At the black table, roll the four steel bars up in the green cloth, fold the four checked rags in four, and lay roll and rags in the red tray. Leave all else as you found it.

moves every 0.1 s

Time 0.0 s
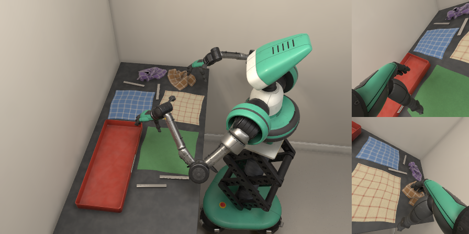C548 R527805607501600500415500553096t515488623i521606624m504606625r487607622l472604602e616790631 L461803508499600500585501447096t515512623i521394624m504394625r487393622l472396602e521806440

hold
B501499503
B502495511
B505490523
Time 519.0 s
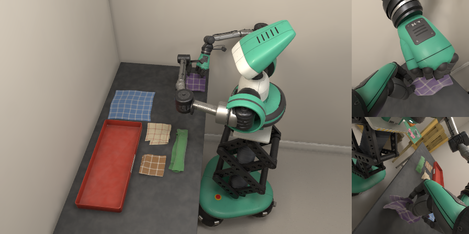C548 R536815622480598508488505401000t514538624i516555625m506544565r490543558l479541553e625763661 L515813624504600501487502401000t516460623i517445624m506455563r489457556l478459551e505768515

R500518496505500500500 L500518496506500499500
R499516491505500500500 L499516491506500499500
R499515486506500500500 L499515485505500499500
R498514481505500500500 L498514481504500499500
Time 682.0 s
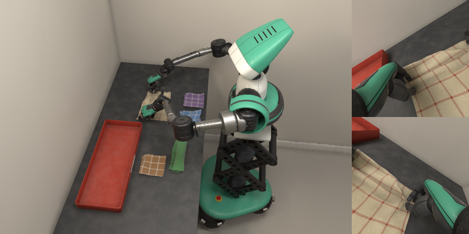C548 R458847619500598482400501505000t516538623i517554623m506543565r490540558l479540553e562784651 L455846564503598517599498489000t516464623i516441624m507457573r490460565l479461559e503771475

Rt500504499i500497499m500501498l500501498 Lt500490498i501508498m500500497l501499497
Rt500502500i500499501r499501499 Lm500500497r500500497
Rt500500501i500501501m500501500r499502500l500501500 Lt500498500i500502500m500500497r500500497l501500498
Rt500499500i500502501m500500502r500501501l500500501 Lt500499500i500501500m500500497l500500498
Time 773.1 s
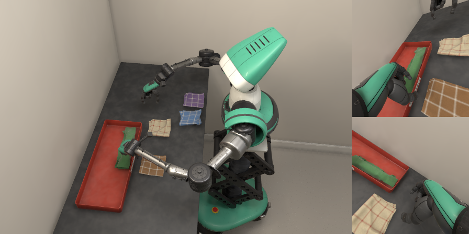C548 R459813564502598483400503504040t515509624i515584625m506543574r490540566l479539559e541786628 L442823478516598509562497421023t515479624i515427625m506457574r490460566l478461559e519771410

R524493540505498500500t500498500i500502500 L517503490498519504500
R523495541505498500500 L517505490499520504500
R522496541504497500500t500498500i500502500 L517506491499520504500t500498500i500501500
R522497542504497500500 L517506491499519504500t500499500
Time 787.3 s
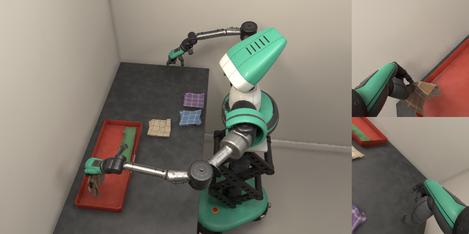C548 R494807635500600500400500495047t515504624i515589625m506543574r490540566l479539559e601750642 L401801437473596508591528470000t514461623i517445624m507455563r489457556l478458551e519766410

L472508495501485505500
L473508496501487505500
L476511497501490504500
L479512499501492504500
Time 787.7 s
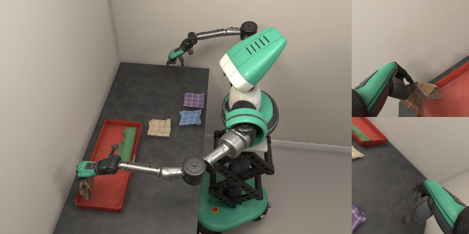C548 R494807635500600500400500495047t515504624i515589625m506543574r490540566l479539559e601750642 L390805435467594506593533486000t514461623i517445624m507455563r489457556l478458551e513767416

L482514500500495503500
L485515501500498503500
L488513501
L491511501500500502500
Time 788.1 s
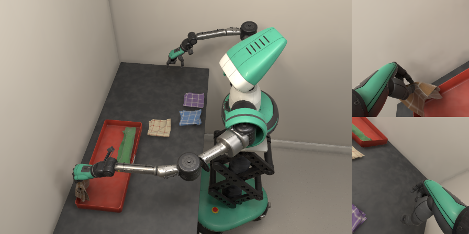C548 R494807635500600500400500495047t515504624i515589625m506543574r490540566l479539559e601750642 L384810435464593505592536489000t514461623i517445624m507455563r489457556l478458551e508770423

L494508501
L496505501
hold
hold
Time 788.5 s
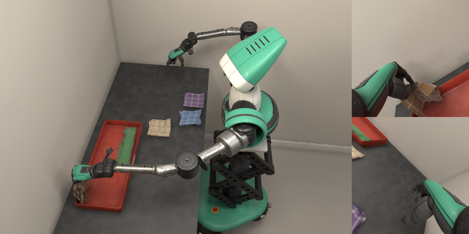C548 R494807635500600500400500495047t515504624i515589625m506543574r490540566l479539559e601750642 L383812436463593505592537488000t514461623i517445624m507455563r489457556l478458551e507772426

hold
hold
hold
hold
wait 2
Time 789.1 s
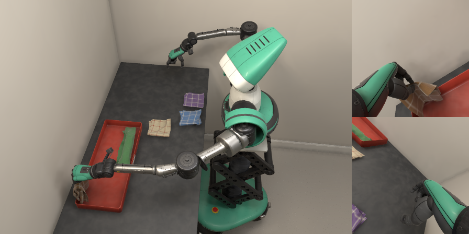C548 R494807635500600500400500495047t515504624i515589625m506543574r490540566l479539559e601750642 L383812435463593505592537488000t514461623i517445624m507455563r489457556l478458551e507772426

L502501499
L504503499
L508506499
L511508499
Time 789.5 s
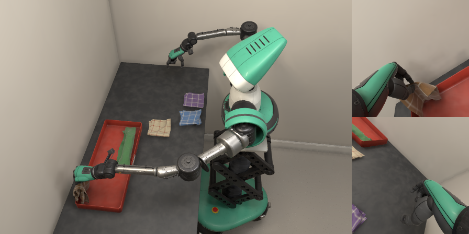C548 R494807635500600500400500495047t515504624i515589625m506543574r490540566l479539559e601750642 L385814435463593505592537488000t514461623i517445624m507455563r489457556l478458551e508772424

L515509498
L518509498e516497479
L520510498
L521509497
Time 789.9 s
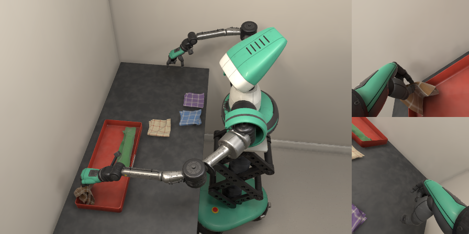C548 R494807635500600500400500495047t515504624i515589625m506543574r490540566l479539559e601750642 L392818434463593505592538489000t514461623i517445624m507455563r489457556l478458551e514772416

L521510498
L520510497
L519513498
L518514498
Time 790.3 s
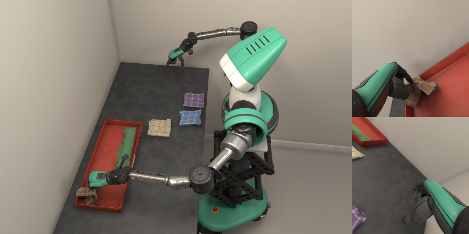C548 R494807635500600500400500495047t515504624i515589625m506543574r490540566l479539559e601750642 L400822433463593505592538489000t514461623i517445624m507455563r489457556l478458551e520772409

L517516498
L516518498500500499500
L514519498
L513519499500500498500
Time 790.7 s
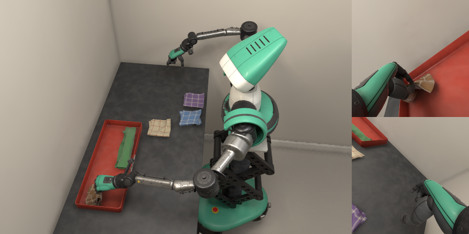C548 R494807635500600500400500495047t515504624i515589625m506543574r490540566l479539559e601750642 L406830432463593505592537489000t514461623i517445624m507455563r489457556l478458551e525774406

L512519499500500497500
L512518499499500497500
L511517498499500497500
L510515499500500496500
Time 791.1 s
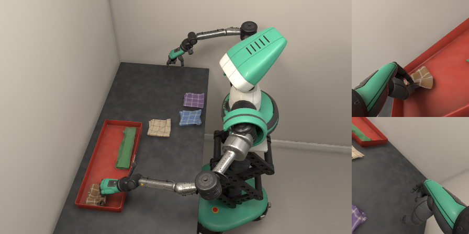C548 R494807635500600500400500495047t515504624i515589625m506543574r490540566l479539559e601750642 L410837432467594504594533488000t514461623i517445624m507455563r489457556l478458551e527776404

L508514499500500495500
L506512499499500496500
L504508500499500497500
L503505500
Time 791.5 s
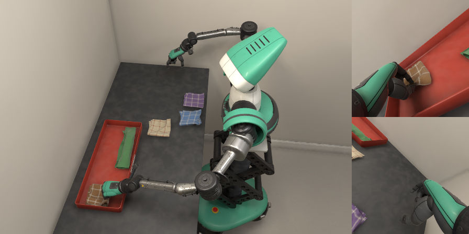C548 R494807635500600500400500495047t515504624i515589625m506543574r490540566l479539559e601750642 L413841432472596503595528488000t514461623i517445624m507455563r489457556l478458551e527776405

hold
L501501500
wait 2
Lt504481492i503518492m500500501r500500501
L501500500500500499500t504475489i504523489
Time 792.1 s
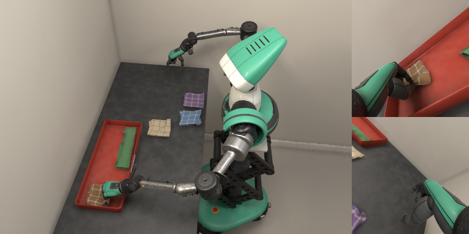C548 R494807635500600500400500495047t515504624i515589625m506543574r490540566l479539559e601750642 L413842432472596503595528488000t514461623i517445624m507455563r489457556l478458551e527776405

Lt503481492i503518492
L501500500500500498500t504483493i503515493r500500499
L501500500500500498500t502489496i500510496m500501502r500501501l500501501
L502500500500500498500t501500500i496502499m500501507r501503504l501501502
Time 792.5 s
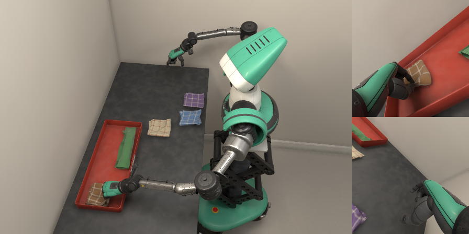C548 R494807635500600500400500495047t515504624i515589625m506543574r490540566l479539559e601750642 L414842432475597503596525488000t513460623i518445624m507456565r490458557l478459552e527776405

L502501499500500498500t502509502i497492501m499501509r500502508l501502507
L502501499i498494501m499501507r500501507
L502500500500500498500t502512501i498489501
L502500500500500498500t501504500i499497500m500500502r500500502l500500502
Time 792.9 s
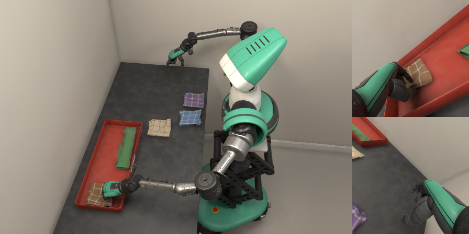C548 R494807635500600500400500495047t515504624i515589625m506543574r490540566l479539559e601750642 L415842431477597503597523488009t515471625i515437625m506457574r490460565l479460558e527776405

L502500500499500498500t500506500i499494500
L503500500499500498500t500501500i500498500r500500501e499495500
L503499500500500497500t500505500i500494500
L503498499500500497500t500502500i500498500
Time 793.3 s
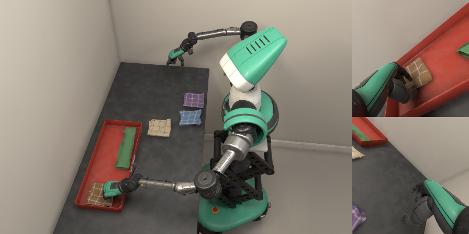C548 R494807635500600500400500495047t515504624i515589625m506543574r490540566l479539559e601750642 L415842431480598502597520488014t515473624i515433625m506457575r490460566l478460559e526774405

L503498499500500497500t500505500i500495500
L503494500499500497500
L502488500499500496500
L503483501499501495500
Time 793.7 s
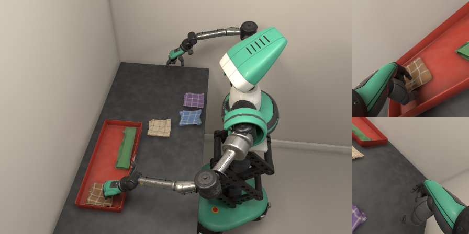C548 R494807635500600500400500495047t515504624i515589625m506543574r490540566l479539559e601750642 L417839431485599501598515488021t515478624i516428625m506457575r490460566l478460559e526773404

L503478501500502494500
L504475503500503495500
L505473505499504496500
L506474506499505497500
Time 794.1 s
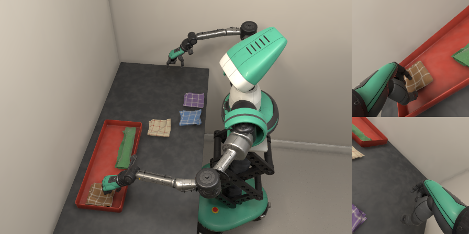C548 R494807635500600500400500495047t515504624i515589625m506543574r490540566l479539559e601750642 L419830433492600501598509483021t515478624i516428625m506457575r490460566l478460559e527770404

L505479505500505498500
L503486504
L501493503500502499500
L500497501
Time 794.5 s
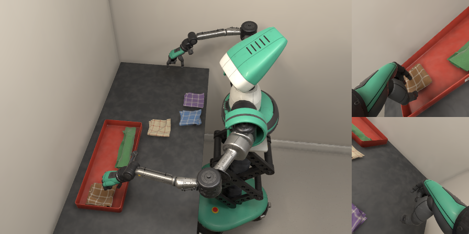C548 R494807635500600500400500495047t515504624i515589625m506543574r490540566l479539559e601750642 L420825434493600501598507479021t515478624i516428625m506457575r490460566l478460559e527769403

hold
hold
L502499503500501500500t500499500
L504498507499503501500
L507497514498507501500
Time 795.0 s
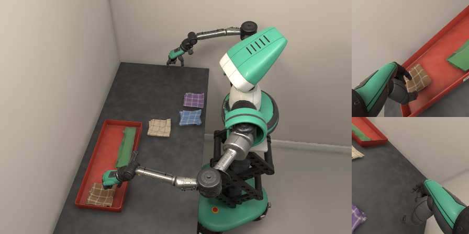C548 R494807635500600500400500495047t515504624i515589625m506543574r490540566l479539559e601750642 L421824435493600501597507477020t515478624i516428625m506457575r490460566l478460559e527769403

L510496519497510501500
L515495527496513502500i500501500
L518494532495515503500
L520493536494517503500
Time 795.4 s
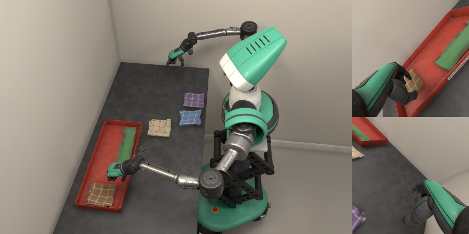C548 R494807635500600500400500495047t515504624i515589625m506543574r490540566l479539559e601750642 L426823445490599497592508461020t515477624i516429625m506457575r490460566l478460559e529768402

L520493537494518502500i500499500e499495500
L520493538494518502500i499500500
L520493538494518502500
L520494538494518502500
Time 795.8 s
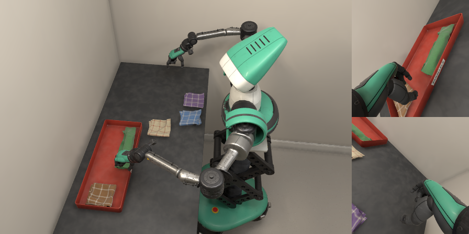C548 R494807635500600500400500495047t515504624i515589625m506543574r490540566l479539559e601750642 L433820458485599492581507442020t515477624i515428625m506457575r490460566l478460559e529767402

L520494538495518502500t500499500i500501500
L521496539496518503500t500495499i501504499m500500499r500500499
L522498539496518504500t500499500i500501500m500499500r500501500
L522502539497518505500t500501500r500500501
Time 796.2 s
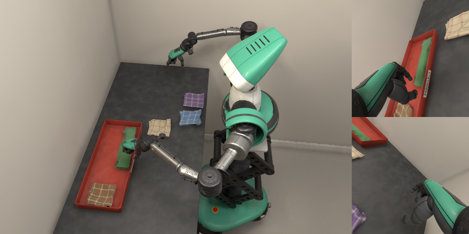C548 R494807635500600500400500495047t515504624i515589625m506543574r490540566l479539559e601750642 L442818475478597489561505421016t515475624i516431625m506457574r490460566l478460559e527767403

L523504540497518505500r500500501e493500505
L523506541498518505500e492500506
L523506541499518506500
L523508541499518506500
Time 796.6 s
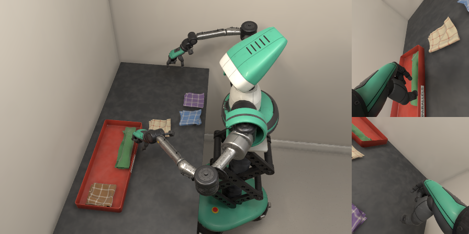C548 R494807635500600500400500495047t515504624i515589625m506543574r490540566l479539559e601750642 L449820489469595491543506410019t515477624i515429625m506456574r490460566l478460559e524768405

L523509541499518506500
L523508542499518506500
L523508541499518506500
L522509539499517505500
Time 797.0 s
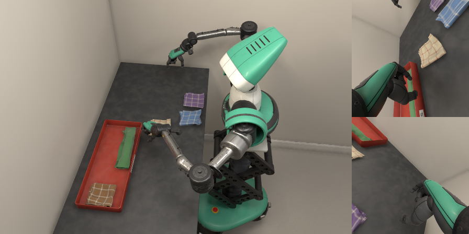C548 R494807635500600500400500495047t515504624i515589625m506543574r490540566l479539559e601750642 L459823508459591499515506401019t515477624i515429625m506456574r490460566l478460559e519771410

L520511537499516505500e485505516
L518514532500513505500e487505515
L515516527500511504500
L512519522501508503500
